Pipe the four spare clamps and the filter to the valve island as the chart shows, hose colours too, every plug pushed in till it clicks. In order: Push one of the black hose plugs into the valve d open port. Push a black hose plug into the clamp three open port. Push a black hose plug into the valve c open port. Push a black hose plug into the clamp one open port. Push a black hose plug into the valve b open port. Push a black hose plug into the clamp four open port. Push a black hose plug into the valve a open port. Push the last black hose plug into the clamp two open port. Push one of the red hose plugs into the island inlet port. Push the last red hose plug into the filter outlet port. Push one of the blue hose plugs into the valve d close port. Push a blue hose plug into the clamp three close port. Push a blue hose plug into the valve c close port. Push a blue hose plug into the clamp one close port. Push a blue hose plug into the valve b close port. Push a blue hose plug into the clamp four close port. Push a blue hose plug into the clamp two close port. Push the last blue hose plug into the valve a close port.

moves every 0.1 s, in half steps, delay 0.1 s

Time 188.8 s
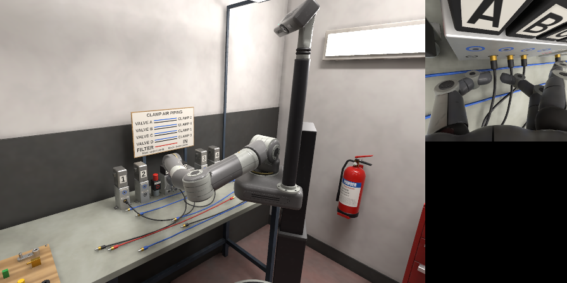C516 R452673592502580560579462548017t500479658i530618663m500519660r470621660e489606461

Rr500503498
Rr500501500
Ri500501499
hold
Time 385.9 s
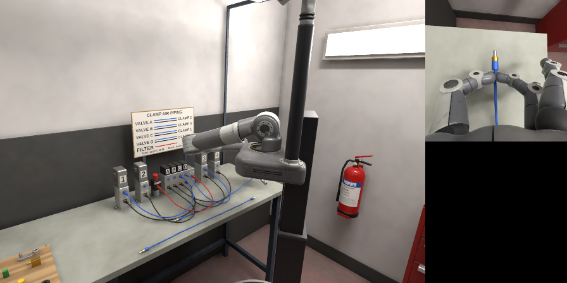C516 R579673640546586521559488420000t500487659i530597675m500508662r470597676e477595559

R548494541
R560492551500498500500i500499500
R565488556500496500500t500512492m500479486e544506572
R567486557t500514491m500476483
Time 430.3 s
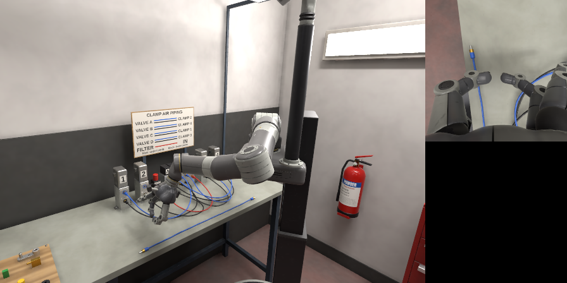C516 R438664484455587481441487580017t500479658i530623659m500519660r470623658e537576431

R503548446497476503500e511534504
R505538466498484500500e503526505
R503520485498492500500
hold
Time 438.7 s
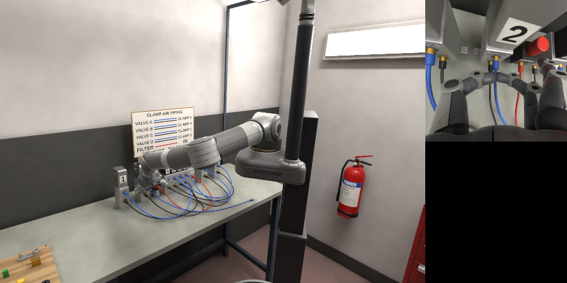C516 R415661561480579558574474562000t500487659i530592677m500508662r470592677e494572454

Rt500511493i500498501m500480486r500499500
R502502500t500504496i500515493m500492492r500514493
Rt500495498i500524487m500506496r500525488
Rt500492499i500531481m500511497r500531481
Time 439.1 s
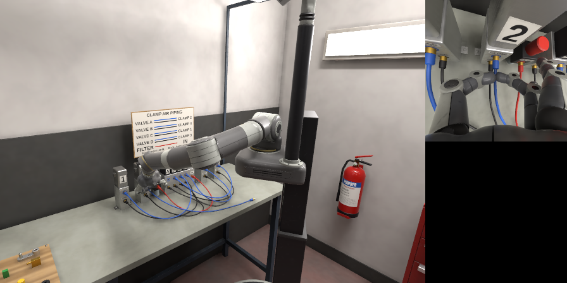C516 R415661561480579558574474562000t500486658i530601673m500509661r470601673e494573454

Rt500491500i500523485m500512499r500521487
R500498500t500494501i500515489m500509501r500514489
Rm500503501
hold
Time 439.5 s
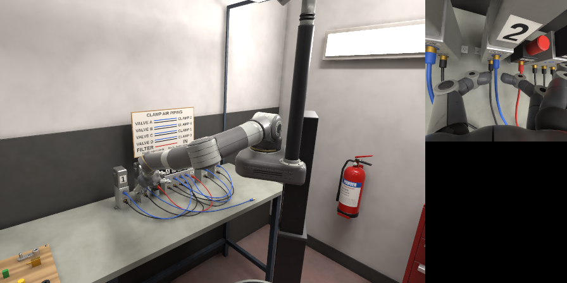C516 R415661560480579558574474562018t500479658i530624658m500520660r470623658e494572454

hold
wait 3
R503494495
R507480486500502500500
R527468482497506497500
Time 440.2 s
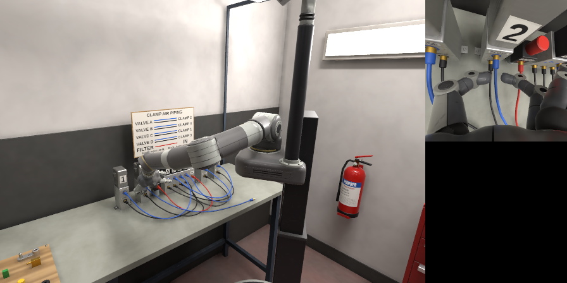C516 R416660560480579558574474561018t500478658i530625657m500519660r470625657e495571453

R556464484491514494500
R584468499488526492500
R604478519488538492500e505476495
R615490533491548494500
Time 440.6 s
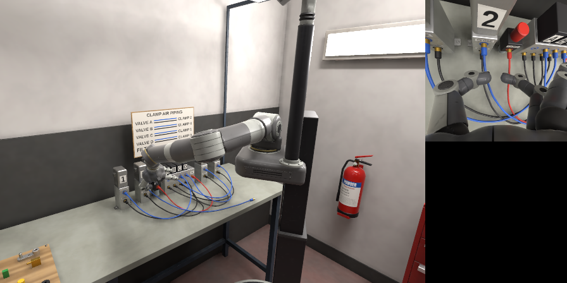C516 R430653558491583554582475552018t500478658i530625657m500519660r470625657e498563450

R619496538493554495500
R619500542494556499500
R618502544496558501500
R618502544496558499500
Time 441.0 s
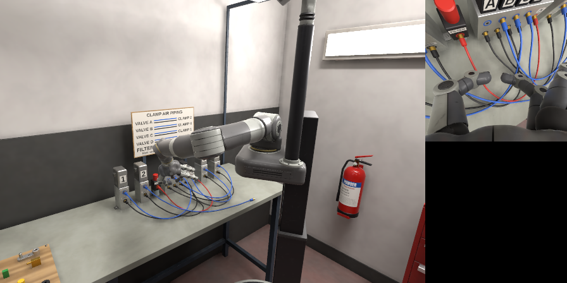C516 R457652566513586549596477516018t500478658i530625657m500519660r470625657e496562452

R618502546498556498500
R616502547498556500500
R616502545498558500500e457510546
R617504542498556500500e453514557
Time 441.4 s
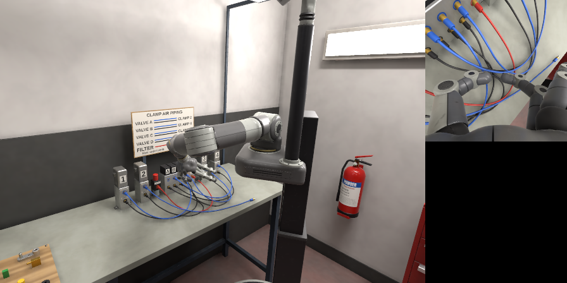C516 R483653576531588537594478475018t500478658i530625657m500519660r470625657e488563461

R619506540498556500500
R620510534500554502500
R620516524502552502500
R621522511504548499500
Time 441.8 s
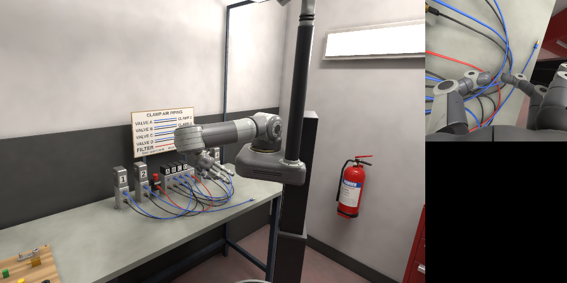C516 R510655583542588521576479438018t500478658i530625657m500519660r470625657e477566475

R620528499503542497500
R618534489505538497500e484550542
R614540480507536496500e493558534
R605544474507530496500e500560529
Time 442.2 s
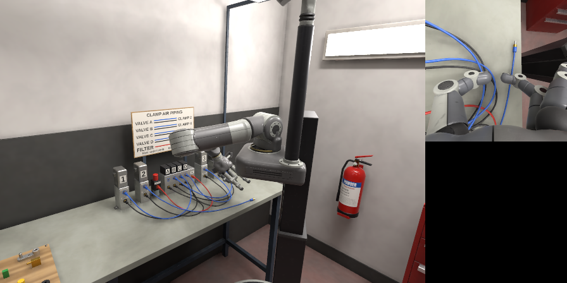C516 R537662582548587510551482416018t500478658i530625657m500519660r470625657e473577486

R590544473508524498500e506558517
R570538475508518498500e511550502
R548532475506510499500e516540488
R527522482504506501500e513526483
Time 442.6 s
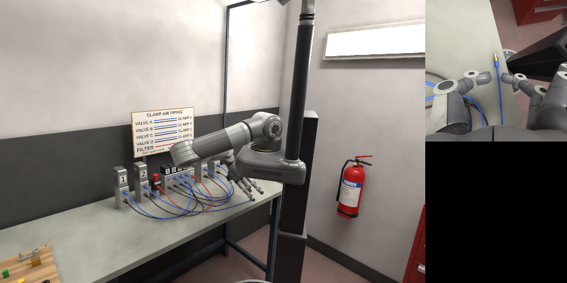C516 R556671576551586507535486407018t500478658i530625657m500519660r470625657e476588486

R511508494
R502500500500500500500
hold
hold
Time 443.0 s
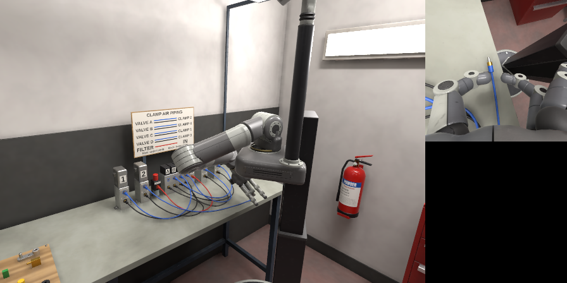C516 R558673574550586507534488407018t500478658i530625657m500519660r470625657e476590485

R498522500
R498544500500502500500
R498546502e497512515
R498540500e487492527
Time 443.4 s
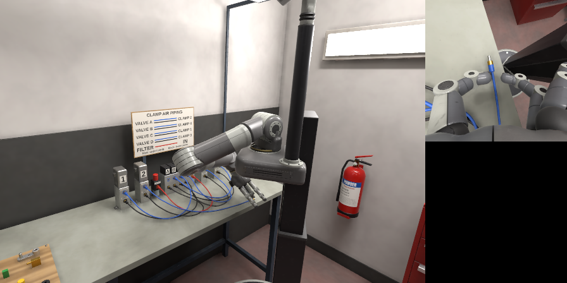C516 R558679574551586507533488406018t500478658i530625657m500519660r470625657e477593487

R498530500e494498518
R500520500500500500500
R502510498
Rt500504501m500496500
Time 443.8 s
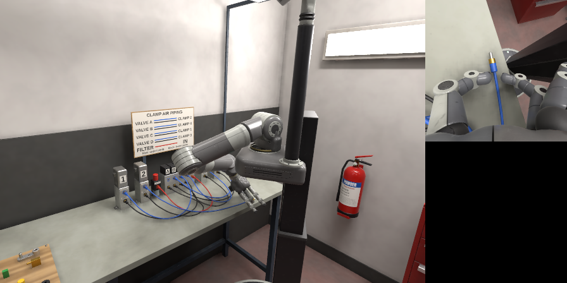C516 R558684575551586507533488406017t500479657i530625657m500519660r470625657e476593489

Rt500505501m500495500
Rm500495500
Rm500495500
Rt500502502m500495500
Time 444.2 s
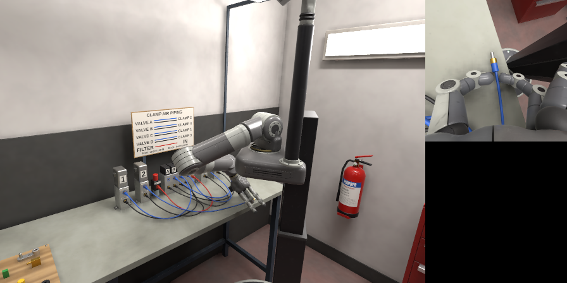C516 R558685575550586507533488406008t500484656i530625657m500515660r470625657e476593489

Rt500497502m500495500
Rm500495500
Rm500495500
Rm500495500
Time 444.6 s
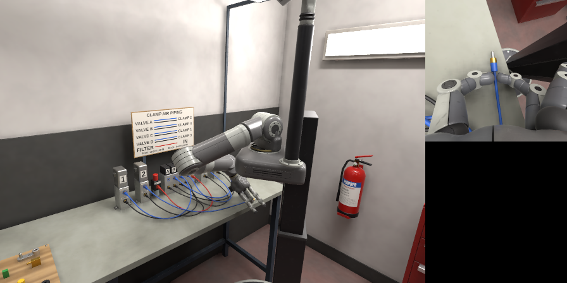C516 R558685574550586507533488406002t500484656i530625657m500509660r470625657e476593489

Rm500494500
Rt500502500i500499501m500494496r500499501
Rt500511495i500496503m500482487r500495505
Rt500518490i500493506m500472477r500493506
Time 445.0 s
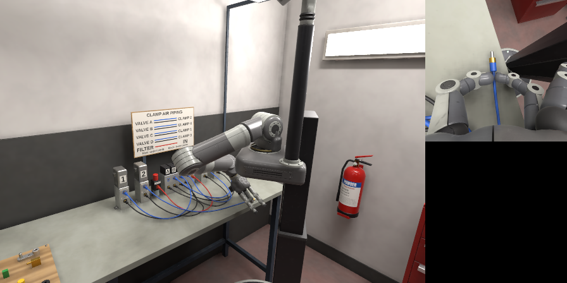C516 R558685574550586507533488406000t500483656i530625657m500507661r470625657e476593489

Rt500520488i500492507m500469473r500493506
Ri500492506r500490507
R500494498i500492506m500468474r500493505
R500482500t500520488i500492506r500495504
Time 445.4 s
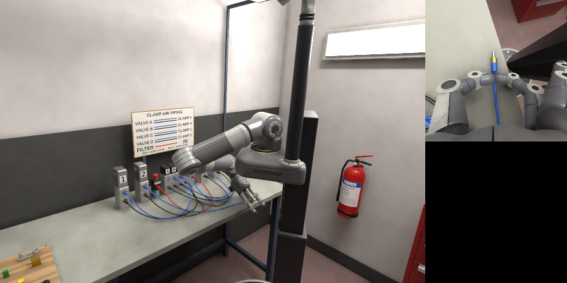C516 R558685574550586507533488406000t500485656i530615665m500506660r470612668e476592489

R502466500t500519489i500492505m500469475r500499501
R500456500t500516491i500492505m500473479r500499501
R500456500t500514493i500492505m500476483r500496502
R500462500t500510495i500492505m500481487
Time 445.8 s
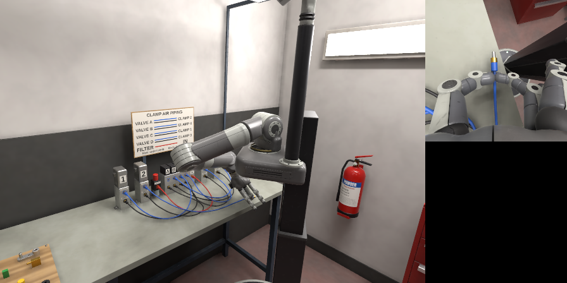C516 R558677574550586507533488406000t500486657i530606671m500506661r470607671e474586489

R500478500i500494503r500499500
Ri500498501m500481487r500497501
Rr500496502
Ri500499500r500495502
